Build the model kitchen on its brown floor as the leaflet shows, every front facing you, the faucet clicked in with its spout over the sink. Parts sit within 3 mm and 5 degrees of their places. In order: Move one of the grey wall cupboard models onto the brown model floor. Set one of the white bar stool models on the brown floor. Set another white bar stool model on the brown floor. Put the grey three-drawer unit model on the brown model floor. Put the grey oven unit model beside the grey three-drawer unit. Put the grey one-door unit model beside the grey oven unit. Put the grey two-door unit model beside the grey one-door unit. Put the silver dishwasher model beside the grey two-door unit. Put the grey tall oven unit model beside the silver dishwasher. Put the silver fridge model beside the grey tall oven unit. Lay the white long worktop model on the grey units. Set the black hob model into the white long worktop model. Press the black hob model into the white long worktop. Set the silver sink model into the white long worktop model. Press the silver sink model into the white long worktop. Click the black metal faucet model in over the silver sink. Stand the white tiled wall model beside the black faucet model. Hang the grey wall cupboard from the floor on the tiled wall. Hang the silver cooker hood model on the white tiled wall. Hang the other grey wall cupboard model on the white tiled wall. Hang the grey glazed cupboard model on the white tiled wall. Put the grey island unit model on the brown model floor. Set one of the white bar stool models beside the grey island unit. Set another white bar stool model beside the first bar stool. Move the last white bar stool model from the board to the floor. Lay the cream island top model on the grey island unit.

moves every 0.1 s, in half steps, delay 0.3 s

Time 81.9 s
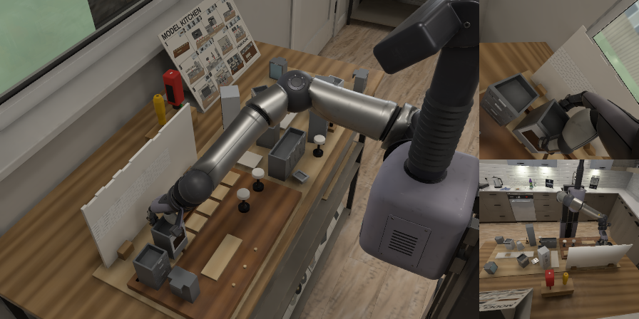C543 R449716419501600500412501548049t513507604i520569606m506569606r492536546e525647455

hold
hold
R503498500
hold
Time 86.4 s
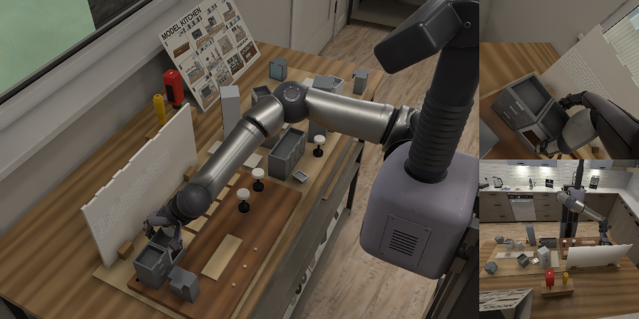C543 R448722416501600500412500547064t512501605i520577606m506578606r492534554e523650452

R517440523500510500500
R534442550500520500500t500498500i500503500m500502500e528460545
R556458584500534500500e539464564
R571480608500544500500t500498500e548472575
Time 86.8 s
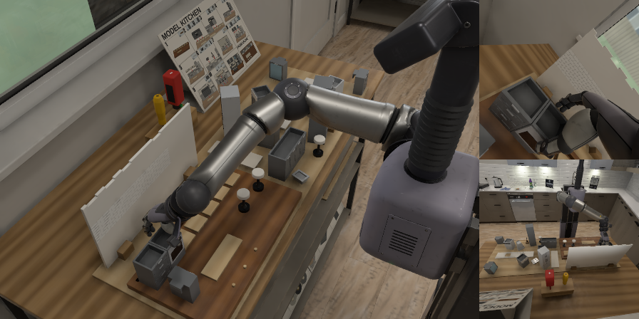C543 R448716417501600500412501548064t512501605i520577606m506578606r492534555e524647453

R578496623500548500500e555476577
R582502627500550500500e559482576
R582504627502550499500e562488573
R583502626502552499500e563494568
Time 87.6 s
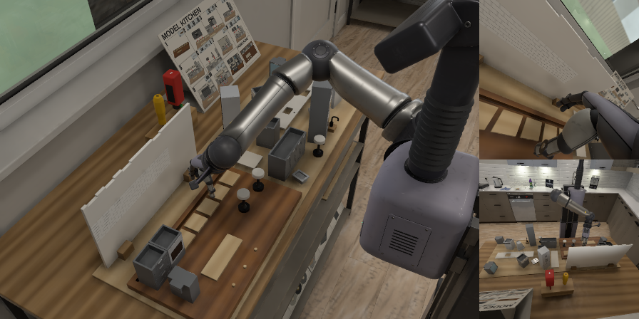C543 R473712457500600500449500586069t512499604i520580606m506579606r492534556e543639477

R582502624500550500500e578508549
R582502624502552499500e575508542
R582502624502552499500e572510536
R581504626502550499500e570512530
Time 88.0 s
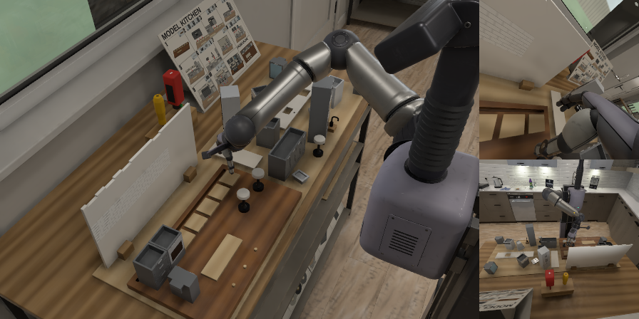C543 R485713476499600500474500596069t512499604i520580606m506579606r492534556e553639485

R581504626502550499500e566512525
R581502623502550499500e561518522
R576502617502548499500
R569502606500544500500
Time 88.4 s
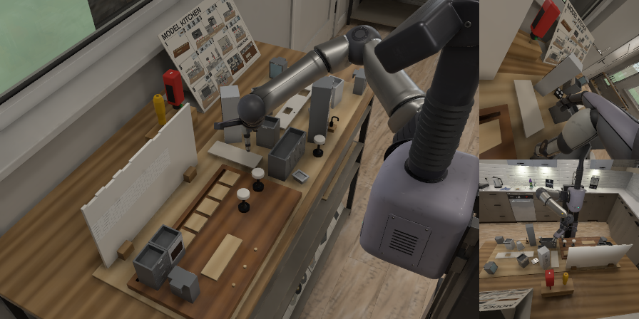C543 R501714502500600500508500600069t512499604i520580606m506579606r492534556e569641492

R556502584500534500500
R541500560502524499500
R523498533502514499500
hold
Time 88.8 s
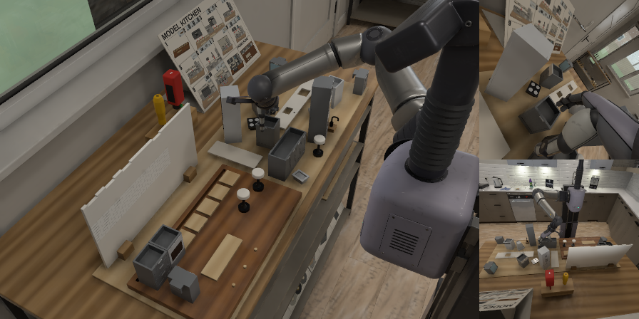C543 R513714519500600500532500595069t512499604i520580606m506579606r492534556e576644495

hold
hold
hold
hold
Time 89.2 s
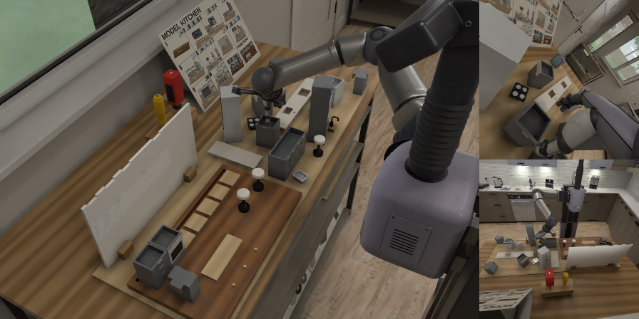C543 R517714525500600500540500592069t512499604i520580606m506579606r492534556e578644495

R499498496
hold
R499498496
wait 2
R490508501
R483518504
R478528505
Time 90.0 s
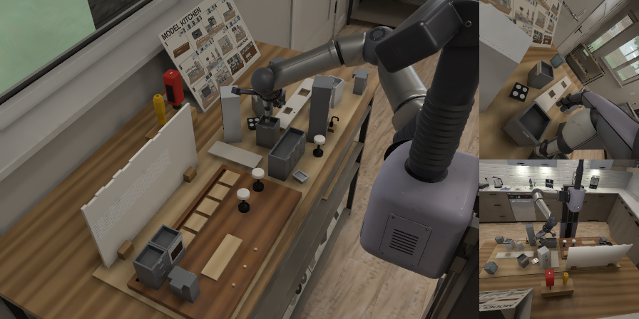C543 R516714525500600500540500592069t512499604i520580606m506579606r492534556e578644495

R483532504
R491534502
R497536500
R499536498e493520501
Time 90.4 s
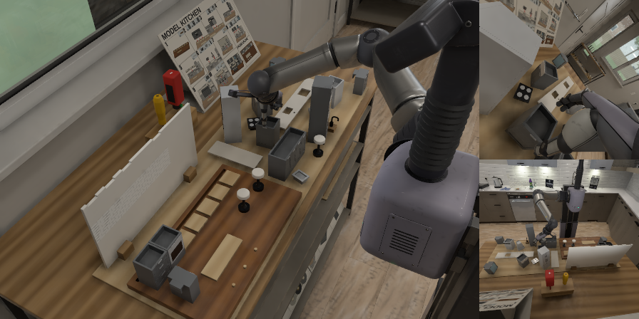C543 R514718526500600500540500592069t512499604i520580606m506579606r492534556e575645495

R500532497
R500522497
hold
hold
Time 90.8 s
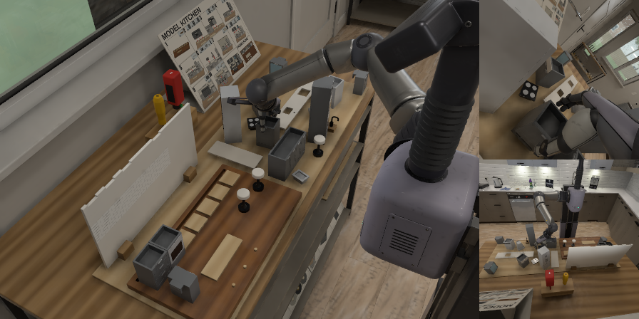C543 R513724526500600500540500592069t512499605i520580606m506579606r492534556e572647495

Rt500504500i500498500m500497500
Rt500505500i500497500m500496500
Rm500496500
Rt500505500i500497500m500496500
Rt500505500i500497500m500495500
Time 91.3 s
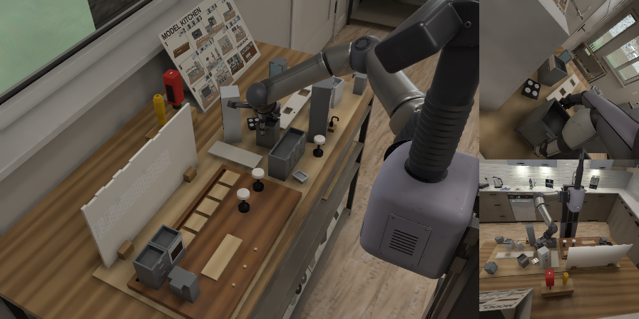C543 R513726526500600500540500592068t512499605i520580606m506579606r492534556e571649495

Ri500497500m500495500
Rt500504500i500497500m500498500
Rt500504500i500497500m500501500
Rt500504500i500497500
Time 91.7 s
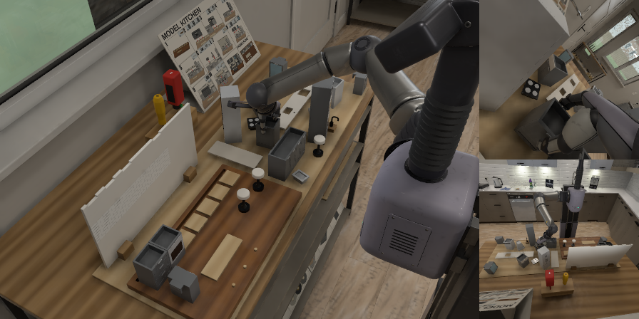C543 R513726526500600500540500592057t513505605i520576606m506574606r492534556e571649495

Rt500499500i500497500
Rt500503500i500499500m500497499
Rt501509499i500497500m499494499r500500498
Rt501515499i499495500m499492499
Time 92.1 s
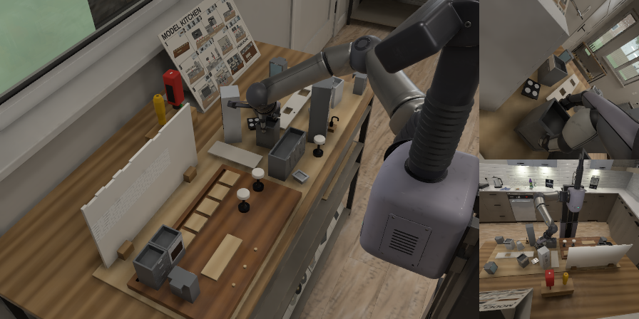C543 R513726526500600500540500592053t513508605i520573606m506574606r492534556e571649495

Ri499494500r500500497
Rt501515499i499492500m500492499
Rm500491499r500500498
Rt500514498r500500498
Rr500500498
hold
Rm500492499r500500498
hold
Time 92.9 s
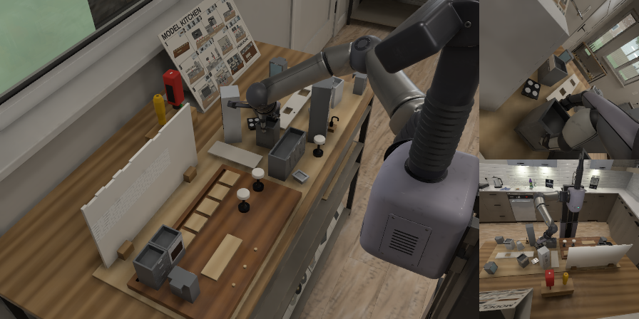C543 R513726526500600500540500592049t513510605i519572606m505572605r492534551e571649495

hold
R499478496r500501498
R494458487501496502500
R475446455501480502500
R454448418500464500500
R434460385500450500500r500501499e481474490
R424470370500444500500e467478486
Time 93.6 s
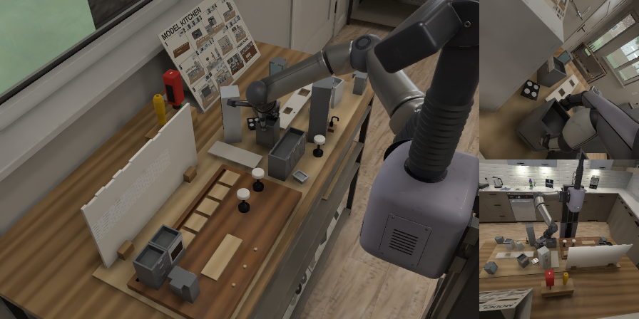C543 R512724526500600500539500592049t512510605i519572606m505572605r492535548e572648495

R419480361498440501500e456484482
R419484361497438500500e447484477
R418488360497438500500e440486472
R421492360500438500500e433490468
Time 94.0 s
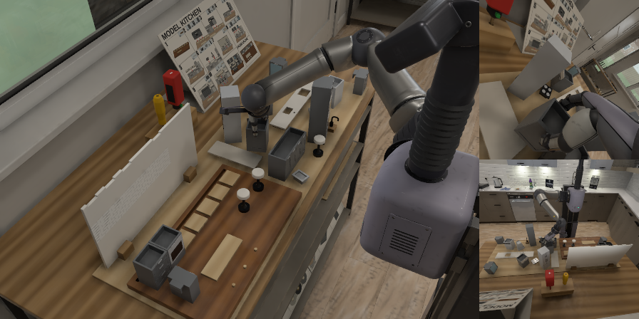C543 R503717510500600500515500599049t512510605i519572606m505572605r492536547e569643493

R419494359500438500500e432492463
R419494359500438500500e430494457
R419494361497440500500e429498453
R419494361498440501500e430500449
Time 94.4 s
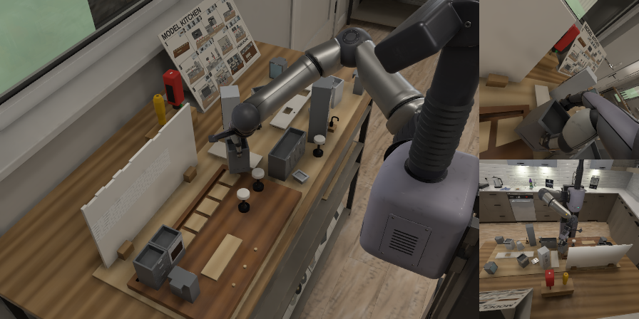C543 R488715486500600500478500597049t512510605i519572606m505572605r492536547e559641488

R421494360498440501500e432504445
R421496360498438501500e433508439
R423494366498442501500e437512438
R430498378500446500500
